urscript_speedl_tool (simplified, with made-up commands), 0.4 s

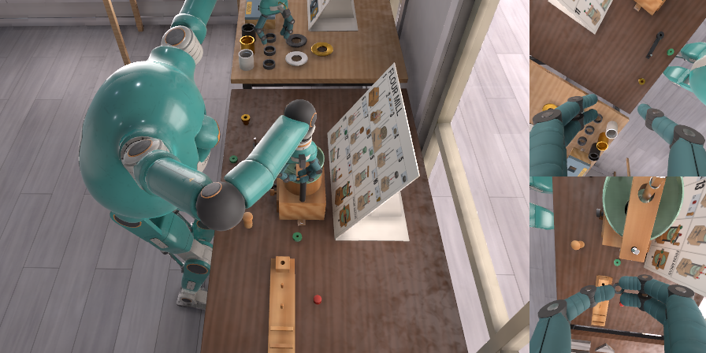R 54 968 749, 0 100 -1, 98 0 18, 5, tips 0 -12 130, 12 10 130, -12 10 130. L 0 876 1253, 1 100 -1, -88 0 -48, 55, tips 0 37 145, 12 -36 147, -12 -36 146. Base. Camera 1221, -3 79 62, 100 3 0

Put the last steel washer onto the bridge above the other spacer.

right: speedl(in_tool([0.095, 0.052, -0.018, 0.00, 0.00, -0.12]), a=5)
right: rq_move(255)
right: set_thumb([0.000, 0.000, 0.000])
right: set_index([0.000, 0.000, 0.000])
right: set_middle([0.000, 0.000, 0.000])
left: speedl(in_tool([0.000, 0.000, 0.000, 0.00, 0.00, 0.00]), a=5)
left: rq_move(143)
left: set_thumb([0.000, 0.000, 0.000])
left: set_index([0.000, 0.000, 0.000])
left: set_middle([0.000, 0.000, 0.000])
set_base([0.000, 0.000, 0.000])
